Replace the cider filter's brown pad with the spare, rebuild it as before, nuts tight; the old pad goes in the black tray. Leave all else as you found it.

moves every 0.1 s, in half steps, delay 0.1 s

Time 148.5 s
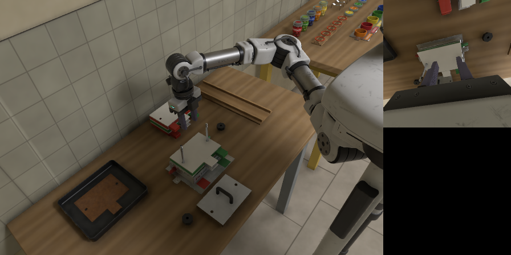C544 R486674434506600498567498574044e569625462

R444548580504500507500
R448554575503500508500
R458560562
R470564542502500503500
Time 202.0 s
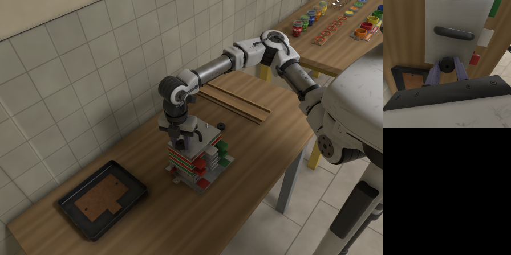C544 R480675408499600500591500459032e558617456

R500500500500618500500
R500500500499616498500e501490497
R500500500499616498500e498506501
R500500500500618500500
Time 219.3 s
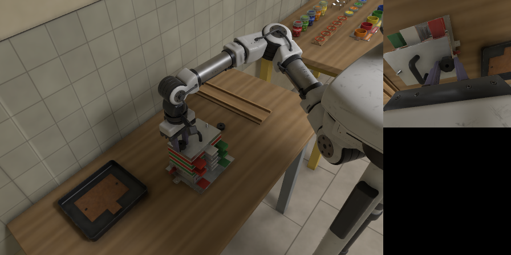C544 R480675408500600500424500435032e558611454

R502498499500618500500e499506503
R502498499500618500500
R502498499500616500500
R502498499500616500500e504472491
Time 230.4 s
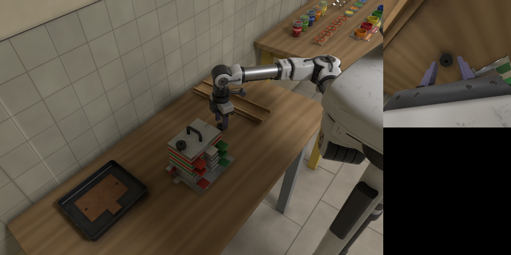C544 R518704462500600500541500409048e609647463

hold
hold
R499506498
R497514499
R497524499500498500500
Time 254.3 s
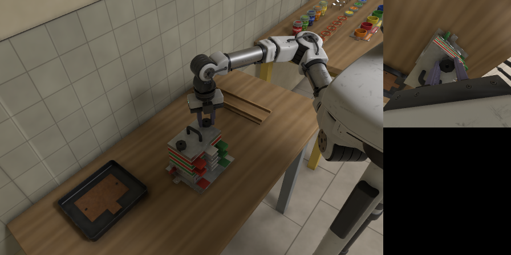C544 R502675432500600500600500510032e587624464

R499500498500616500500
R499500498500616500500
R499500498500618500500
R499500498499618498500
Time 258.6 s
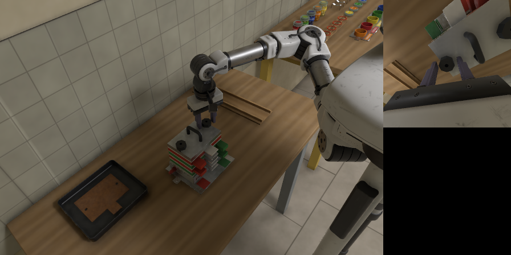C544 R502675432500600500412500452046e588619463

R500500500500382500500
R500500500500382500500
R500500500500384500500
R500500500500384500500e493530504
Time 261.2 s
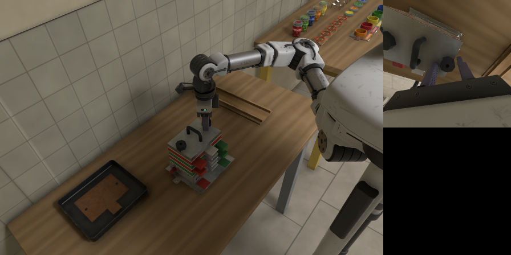C544 R502675432500600500509500600046e586630465

hold
R500500500500500500476
hold
hold
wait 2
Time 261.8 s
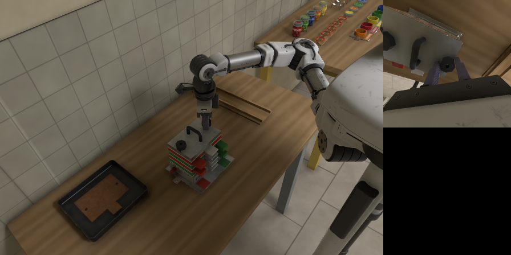C544 R502675432500600500510500600033e586631465

hold
R500500500500524500500
R500500500500570500500
R500500500500604500500
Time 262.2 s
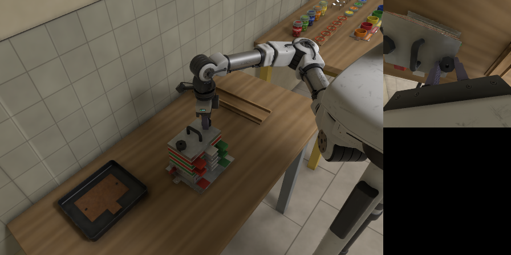C544 R502675432500600500522500598032e586630465

R500500500500616500500
R499500498500616500500
R499500498500616500500
R499500498500618500500
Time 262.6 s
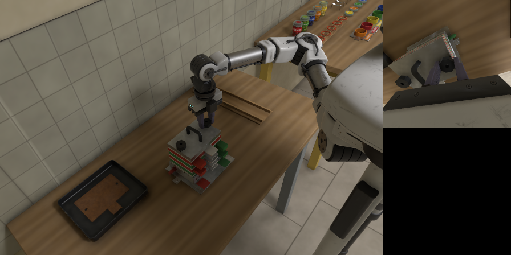C544 R502675432500600500581500559032e587625464

R499500498502618499500
R499500498502618499500
R499500498500616500500
R499500498499616498500
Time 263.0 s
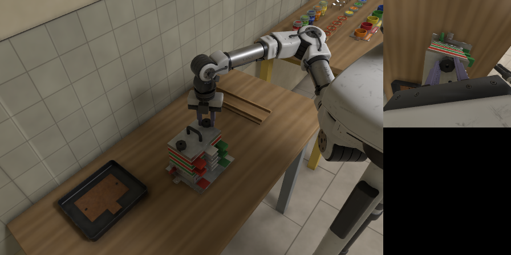C544 R502675432499600500598500478032e588619463

R497500499499618498500
R497500499499618498500
R497500499499618498500e495490496
R497500499499618498500
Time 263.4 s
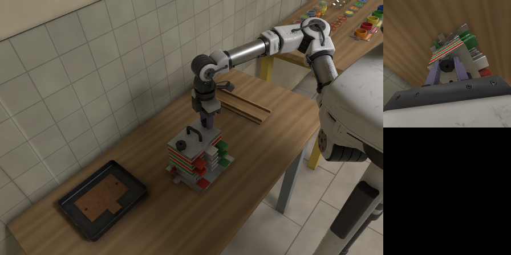C544 R502675432499600500539500408032e589612461

R497498499499616498500e494504501
R497498499499616498500e495508503
R497498499499618498500e497504502
R497498499499618498500e497504502
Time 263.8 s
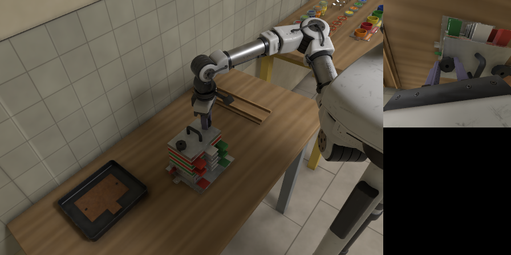C544 R502675432500600500457500410032e589612461

R497498499500618500500
R497498499500616500500e498504501
R498498501500616500500e498506501
R498498501500618500500e499498498
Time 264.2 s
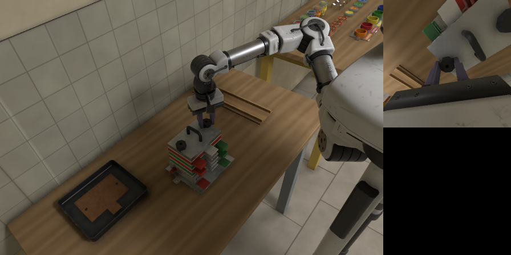C544 R502675432500600500407500462032e589611460

R498498501500618500500e498502501
R498498501500618500500
R498498501500618500500
R498498501500592500500e501474490
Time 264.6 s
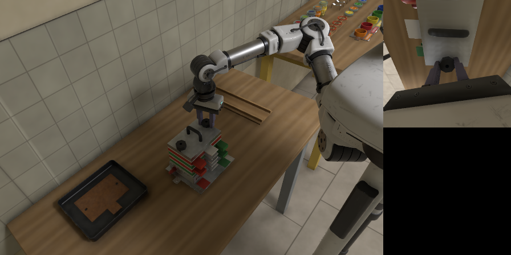C544 R502675432500600500416500554032e589611460

R498498501500546500500
R498498501500514500500
hold
hold
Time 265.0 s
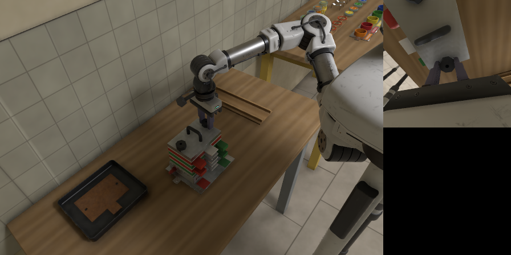C544 R502675432500600500437500577032e589608459

R500498500500498500514
hold
hold
hold
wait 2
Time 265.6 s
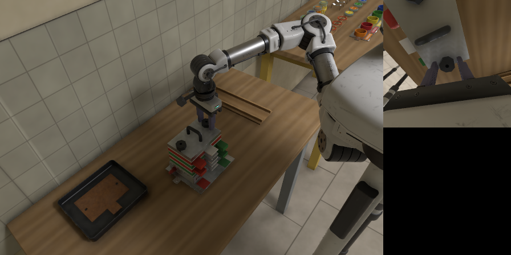C544 R502675432500600500436500577046e589608459

R500500500500474500500
R500500500500430500500
R500500500500396500500
R500500500500382500500
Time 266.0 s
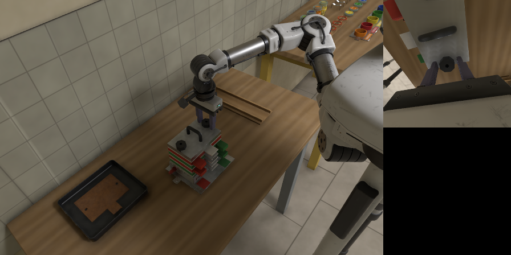C544 R502675432500600500421500561046e589610460

R500500500500380500500
R500502500500382500500e496542512
R498500501500382500500
R500500500500382500500
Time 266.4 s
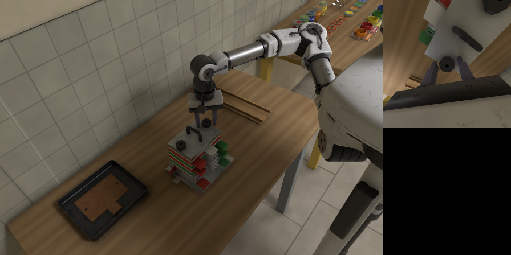C544 R502675432500600500402500481046e588617462

R500500500500382500500
R500500500500380500500
R500500500500380500500
R500500500500382500500e494534506
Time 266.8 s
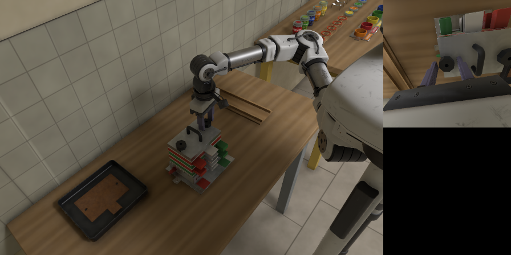C544 R502675432500600500451500413046e587624464

R500500500498382501500
R500502500500382500500
R500500500500382500500
R499500498500380500500e502490499
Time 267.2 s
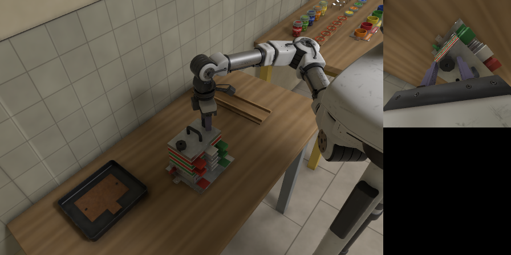C544 R502675432500600500523500403046e586630465

R500500500500380500500
R501500502500382500500
R500500500500382500500e498510501
R500500500500382500500e501484497
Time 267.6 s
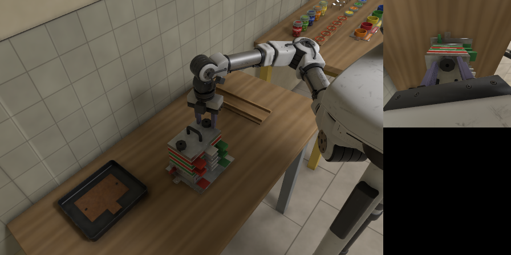C544 R502675432500600500593500463046e586630465

R500500500500382500500
R500500500500382500500
R500500500500406500500
R500500500499452498500
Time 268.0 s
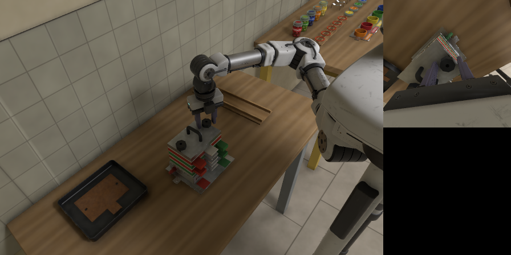C544 R502675432500600500589500546046e586630465

R500500500499486498500
hold
hold
R500500500500502500476
hold
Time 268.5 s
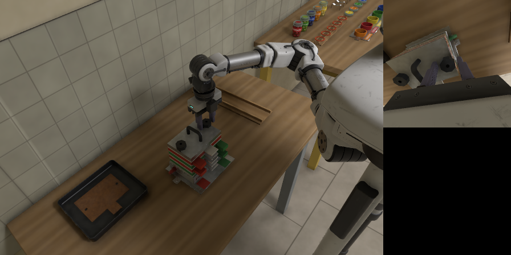C544 R502675432500600500577500564046e586631465

hold
hold
hold
hold
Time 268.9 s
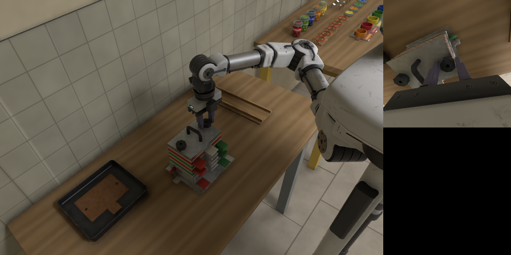C544 R502675432501600500577500564032e586631465

hold
hold
R499500498501524502500
R499500498501568502500
R499500498501602502500
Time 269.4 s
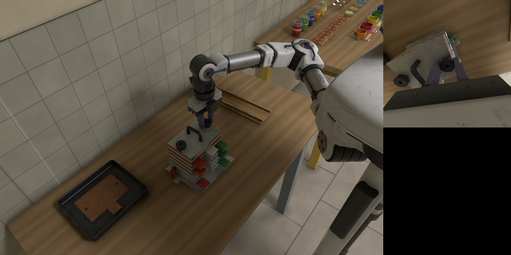C544 R502675432501600500578500562032e586631465

R499500498501616502500
R499500498500618500500
R499500498500618500500
R499500498502616499500
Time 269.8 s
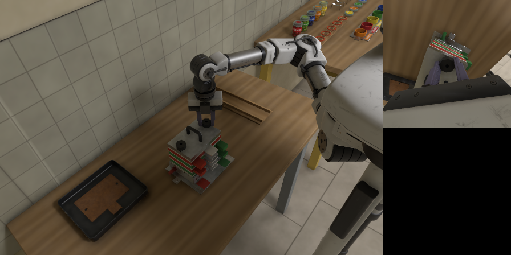C544 R502675432500600499599500485032e587626464

R497500499502616499500
R497500499502616499500
R497500499502618499500
R497500499502618499500
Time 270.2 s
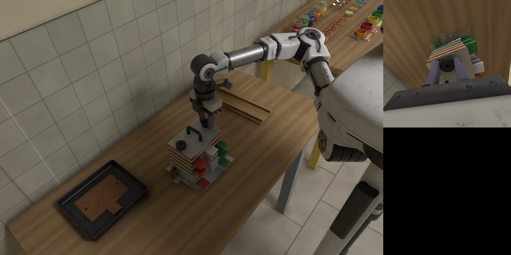C544 R502675432500600499555500416032e588620463

R497500499502616499500
R497500499502616499500
R497498499501616497500e496470490
R497498499499616498500e496500500
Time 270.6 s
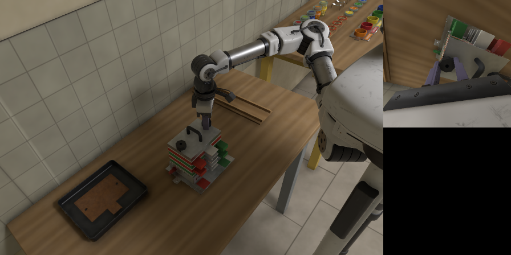C544 R503675432499600500474500403032e589612461

R497498499500616500500
R497498499500618500500e497506502
R498498501500618500500e497508502
R498498501500592500500
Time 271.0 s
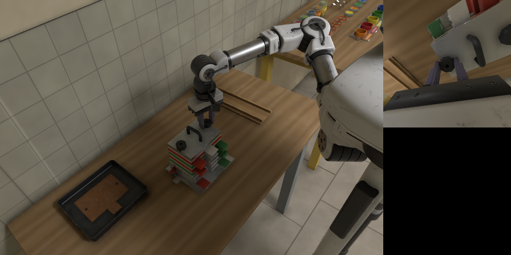C544 R502675432500600500411500454032e589611461

R498498501500548500500
hold
hold
hold
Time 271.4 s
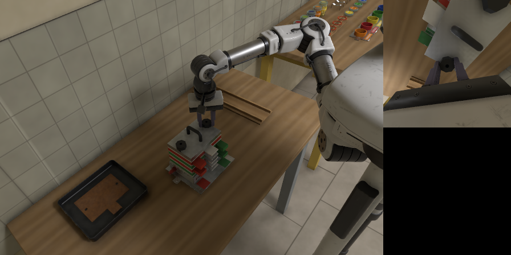C544 R502675432500600500400500494032e589611460

hold
R498498501500502500516
hold
hold
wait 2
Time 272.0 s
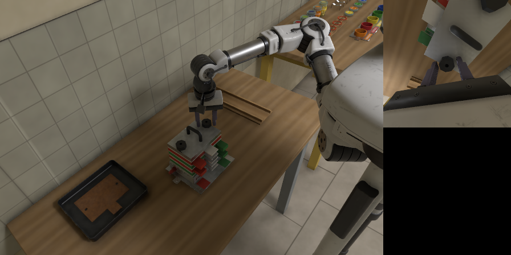C544 R502675432500600500400500494048e589611460

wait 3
R500488500500500500522
R500476500
R503464501e503504501
R511458503e510516505
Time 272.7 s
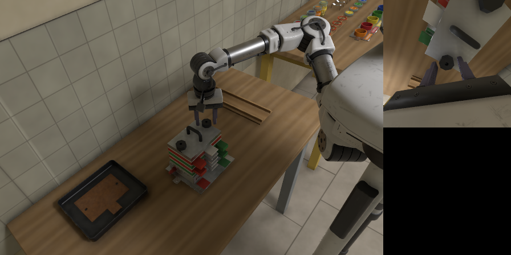C544 R502673432500600500400500495053e589610460

R537456510e534510502
R563458517e563498496
R585464522e591498490
R597470527e601502484
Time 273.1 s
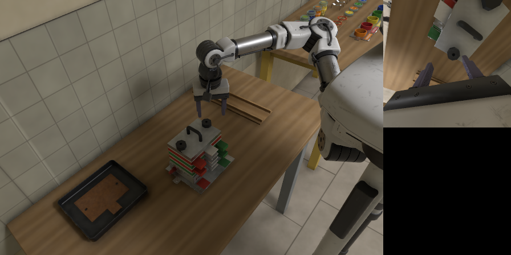C544 R509664434499600500400499495070e596611460

R595478528
R586482524e591494471
R562488516e568490474
R539494509
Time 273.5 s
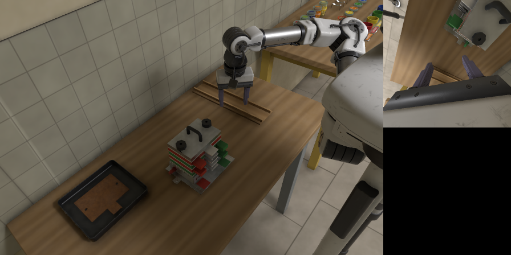C544 R528658440499600500400499495070e617612456

R518498505
R507500503
hold
hold
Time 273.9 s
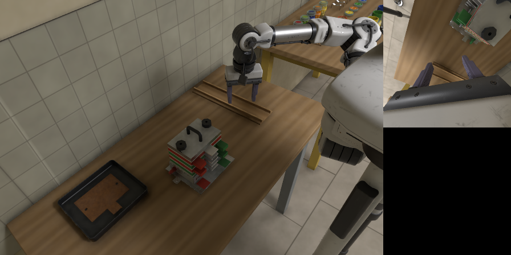C544 R533658441500600500400500495070e623611454

hold
hold
hold
hold
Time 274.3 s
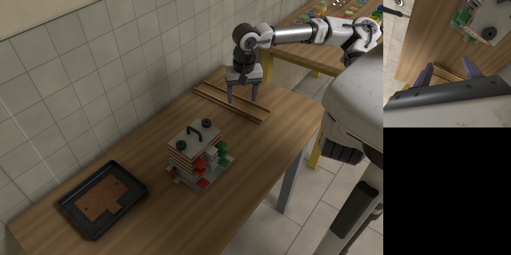C544 R534658441500600500400500495070e623611454

hold
hold
hold
hold
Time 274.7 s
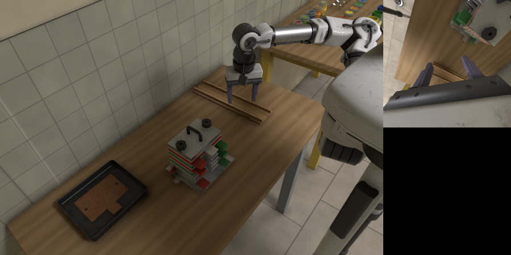C544 R534658441500600500400500495070e623611454

done
